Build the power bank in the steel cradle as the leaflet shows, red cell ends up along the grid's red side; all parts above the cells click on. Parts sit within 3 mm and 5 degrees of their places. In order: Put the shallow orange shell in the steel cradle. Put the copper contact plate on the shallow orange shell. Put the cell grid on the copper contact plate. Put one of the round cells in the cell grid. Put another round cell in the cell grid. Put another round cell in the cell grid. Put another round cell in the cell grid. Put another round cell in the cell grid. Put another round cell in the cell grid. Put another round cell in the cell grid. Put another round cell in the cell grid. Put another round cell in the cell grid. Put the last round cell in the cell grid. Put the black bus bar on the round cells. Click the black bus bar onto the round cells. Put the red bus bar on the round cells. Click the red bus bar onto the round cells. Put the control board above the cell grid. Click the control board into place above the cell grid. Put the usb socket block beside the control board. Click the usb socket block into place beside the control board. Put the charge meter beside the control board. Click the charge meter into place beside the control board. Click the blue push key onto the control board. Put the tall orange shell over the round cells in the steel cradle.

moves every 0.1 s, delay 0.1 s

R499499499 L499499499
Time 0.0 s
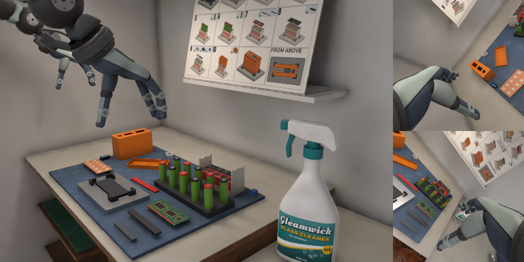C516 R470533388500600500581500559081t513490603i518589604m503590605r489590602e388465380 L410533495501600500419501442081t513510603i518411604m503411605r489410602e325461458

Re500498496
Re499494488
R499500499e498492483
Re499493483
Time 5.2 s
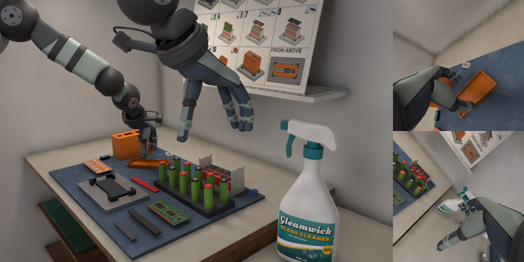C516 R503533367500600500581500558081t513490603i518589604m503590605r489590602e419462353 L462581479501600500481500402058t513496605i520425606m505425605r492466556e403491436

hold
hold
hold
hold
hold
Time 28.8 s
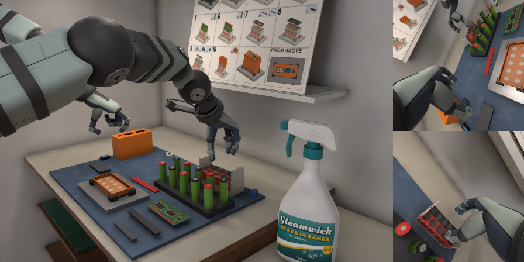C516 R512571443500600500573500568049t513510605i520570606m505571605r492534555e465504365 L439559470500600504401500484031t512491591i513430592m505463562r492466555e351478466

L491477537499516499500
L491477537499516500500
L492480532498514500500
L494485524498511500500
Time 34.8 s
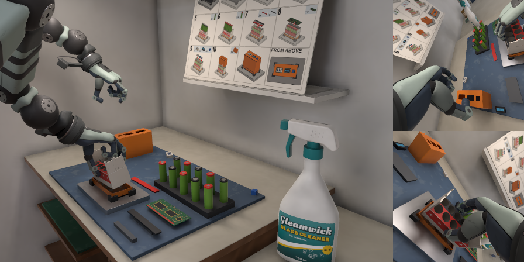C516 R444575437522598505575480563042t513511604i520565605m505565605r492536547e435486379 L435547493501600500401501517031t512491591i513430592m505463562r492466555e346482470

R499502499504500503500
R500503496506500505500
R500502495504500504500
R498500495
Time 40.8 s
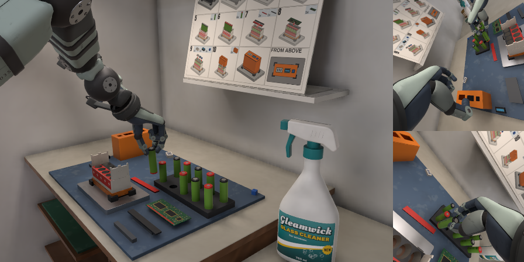C516 R464563440508599507577490562011t513527605i520550605m505551606r492534550e451483363 L435547493501600500401501517031t512491591i513430592m505463562r492466555e346482470

R452481502505500494500r500501498
R454482502504500495500i499495498
R459484502504500496500t501514496
R466487501503500497500i499494498r500501499
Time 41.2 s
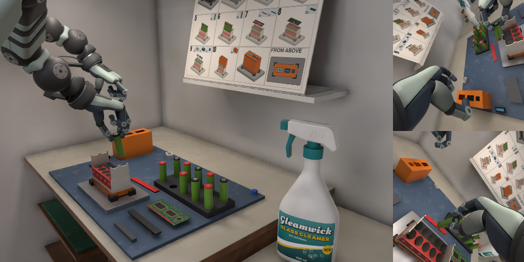C516 R444555443516598514576479562011t513527605i520550605m505551606r492535548e437477369 L435547493501600500401501517031t512491591i513430592m505463562r492466555e346482470

R476491500502500498500
R484494500502500498500t501514495m500492496
R492496500
Rt501515495m500491496
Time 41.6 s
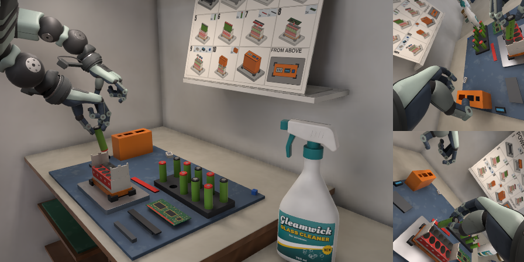C516 R437552444518597516575475561011t513527605i520550605m505551606r492536547e430475371 L435547493501600500401501517031t512491591i513430592m505463562r492466555e347482470

R500499498
hold
R500501499
R501508500499501499500
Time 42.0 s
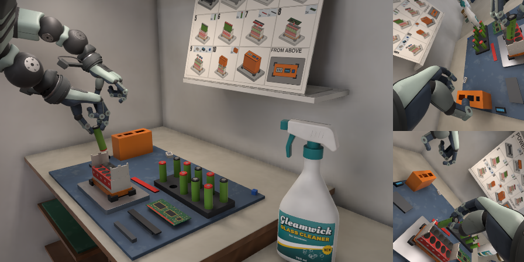C516 R437552444518597516575475561011t513527605i520550605m506551605r492536547e430475371 L435547493501600500401501517031t512491591i513430592m505463562r492466555e347482470

R502515501497502498500e498511514
R501517503e504516516
R501516504e509517514
R501512502e509515510
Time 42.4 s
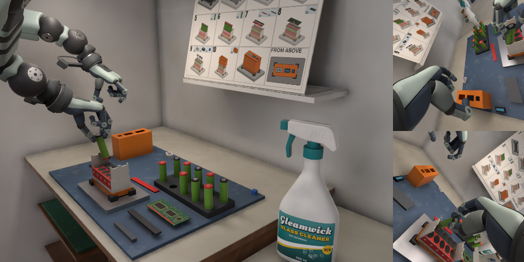C516 R437558445520597513576476561011t513527605i520550605m506551605r492536547e430479376 L435547493501600500401501517031t512491591i513430592m505463562r492466555e346482470

R501507499e507511507
R498503496
R497501496500500501500
R499500499497500504500e502498497
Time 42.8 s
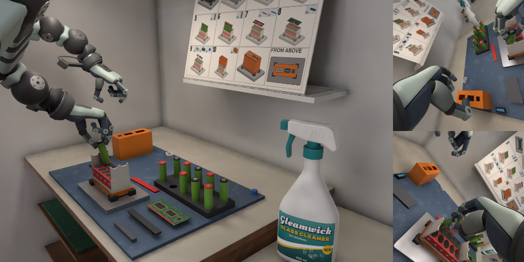C516 R437562445520597513576476561011t513527605i520550605m506551605r492536547e433484378 L435547493501600500401501517031t512491591i513430592m505463562r492466555e346482470

R504500502493500508500e504496494
R507500504492500510500e508499495
R507501504492500510500
R505503502494500506500
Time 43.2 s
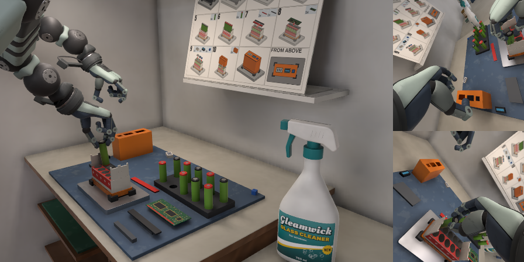C516 R439563447506600502578494562011t513527605i520550605m506551605r492536547e436483376 L435547493501600500401501517031t512491591i513430592m505463562r492466555e346482470

R503505501497500503500
hold
hold
hold
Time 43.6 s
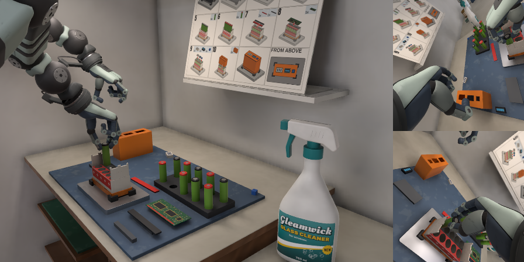C516 R440564447503600499578498562011t513527605i520550605m506551605r492536547e437484377 L435547493501600500401501517031t512491591i513430592m505463562r492466555e346482470

hold
hold
R500504499
R500508499t501511497i499496499m499493497
R499508498t500504499i500499500m500498499
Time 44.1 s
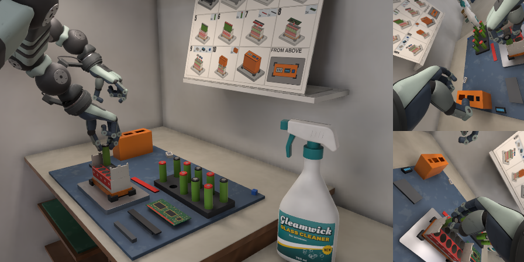C516 R440566447503600499578498562011t513527605i520550605m506551605r492536547e437485377 L435547493501600500401501517031t512491591i513430592m505463562r492466555e346482470

R499506498t500499500i500501500m500501500
hold
R500502498m500501500
R500499498t500499500i500502500m500501500
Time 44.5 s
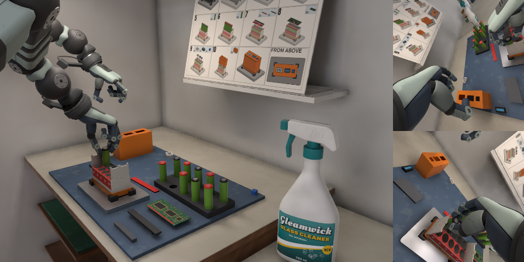C516 R440567447504600500578497562014t513525605i520551605m506553606r492536547e437486378 L435547493501600501401501517031t512491591i513430592m505463562r492466555e346482470

R501495499t500498500i500504500m500503500
R508489500500498500500t500497500i500504500
R517485501500496501500t500499500i500502500m500501500r500500501
R532492503500493501500t500497499i500504500m500503499r500499504
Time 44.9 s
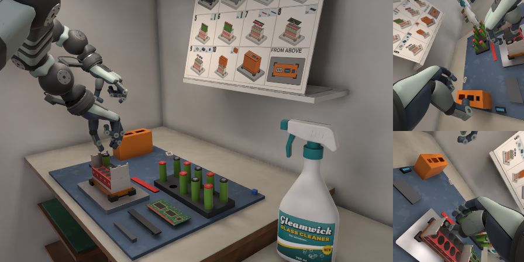C516 R444563448503600499577498564019t513523605i520555605m506555606r492536547e439484375 L435547493501600500401501517031t512491591i513430592m505463562r492466555e346482470

R546501505501491501500
R551507507501490501500t500498500r500499505
R551509507501490501500r500499505
R550509507501490501500
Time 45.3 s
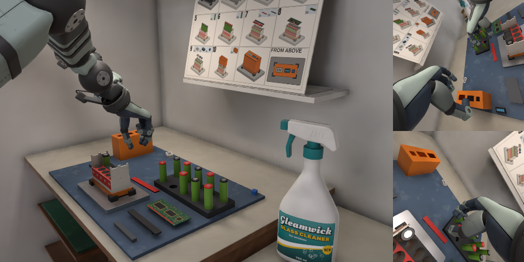C516 R466566451501600501567499575024t513521604i520558605m506558605r492534553e452489369 L435547493501600500401501517031t512491591i513430592m505463562r492466555e346482470

R547508507500490501500
R539506505500492501500
R527504502501494501500e512515500
R514502500e508511500
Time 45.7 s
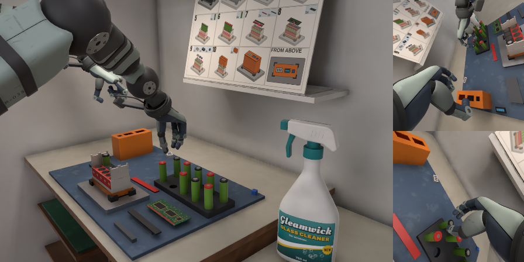C516 R483569453500600501557500582024t513521605i520558605m506558605r492534555e459495367 L435547493501600500401501517031t512491591i513430592m505463562r492466555e346482470

hold
hold
hold
hold
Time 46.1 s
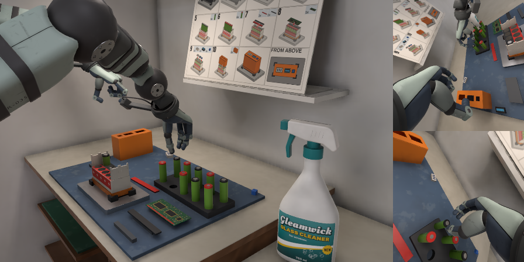C516 R484569453500600501557500582024t513521605i520558605m506558605r492534555e460496366 L435547493501600500401501517031t512491591i513430592m505463562r492466555e346482470

hold
R500504499
R500509499
R499511499499500499500
R499511499t500503500m500499501
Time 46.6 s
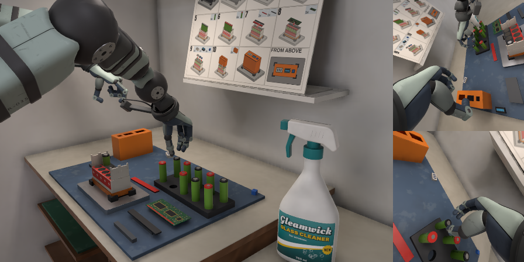C516 R484572453500600501557500582024t513521605i520558605m506558605r492534555e460498368 L435547493501600500401501517031t512491591i513430592m505463562r492466555e346482470

R499510498500500500500t500506500i500496501m500496501
R500508498i500496500
R500505498t500505500i500495500m499494500
R500502498t500505500i500494500m500494500
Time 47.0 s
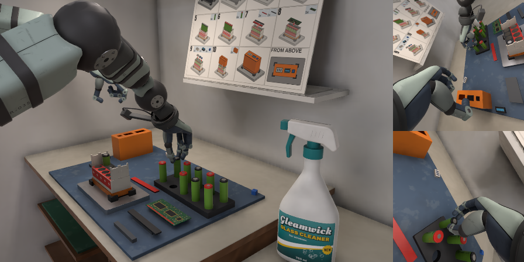C516 R484577453500600500557500582016t513526605i520555605m506554606r492534555e460500368 L435547493501600500401501517031t512491591i513430592m505463562r492466555e346482470

Rt500501500m500494500
R500500499i500495500m500499499
Rt500506498i499498499m500497498
Rt501513496i499497498m499496497r500500499
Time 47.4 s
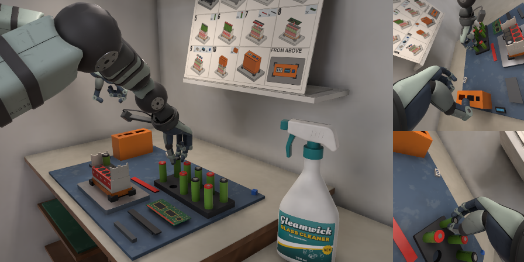C516 R484577453500600500557500582013t513525605i521550606m506551606r492534555e460500368 L435547493501600500401501517031t512491591i513430592m505463562r492466555e346482470

R500499498t501518494i499495498m499493497r500500497
R500495498i499494498m499492497
R500489498
R499480498501500499500i498493497r500500498
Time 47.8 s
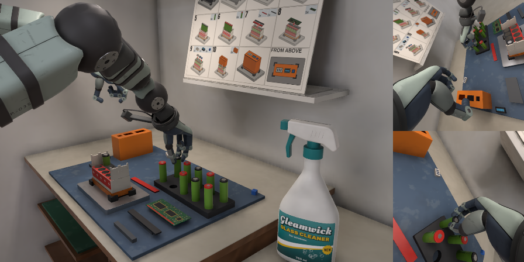C516 R484576453500600500557500582010t513528604i520551605m505552606r492534552e460499368 L435547493501600500401501517031t512491591i513430592m505463562r492466555e346482470

R497473497502500498500r500500498
R491466492503500497500
R484463486504500496500i499493498r500500498
R477468480504500496500
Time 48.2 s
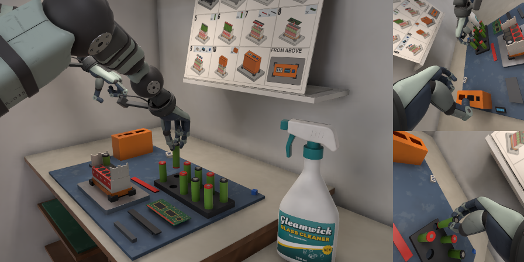C516 R481563451504600503557495582010t513528604i520551605m505551606r492534550e458489362 L435547493501600500401501517031t512491591i513430592m505463562r492466555e346482470

R471475475504500496500e497479478
R467483472503500496500r500501498e497482479
R466488471503500496500
R465490471504501496500
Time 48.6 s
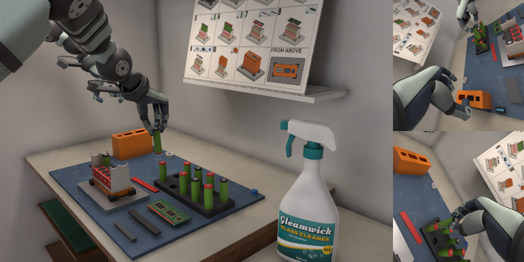C516 R468553441510599509556487582010t513528604i520550605m505551606r492534548e455480352 L435547493501600500401501517031t512491591i513430592m505463562r492466555e346482470

R465492471504501496500
R470495474503500497500r499501499
R476499479502500497500
R484503485501500498500
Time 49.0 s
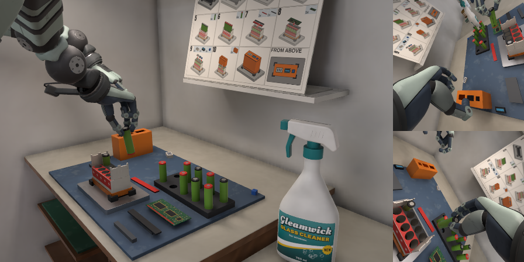C516 R454550431516598515555479581010t513528604i520550605m505551606r491535547e449473348 L435547493501600500401501517031t512491591i513430592m505463562r492466555e346482470

R490505491501500499500
R495504495
hold
hold
